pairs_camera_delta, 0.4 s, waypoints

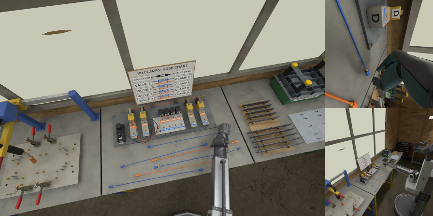R 472 165 1162, 74 20 64, -16 -87 47, 6, tips 15 31 122, 15 66 123, 6 37 87, -9 31 79, -18 32 70. Base. Camera 1165, -2 -47 -88

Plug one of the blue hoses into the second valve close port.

position x=+17 y=+6 z=+42 thumb thumb_x=+0 thumb_y=-1 thumb_z=+0 index index_x=+0 index_y=+0 index_z=+0 middle middle_x=+0 middle_y=+0 middle_z=+0 ring ring_x=+0 ring_y=+0 ring_z=-1 little little_x=+0 little_y=+0 little_z=+1 | base forward=+0 left=+0 turn_left=+0.0
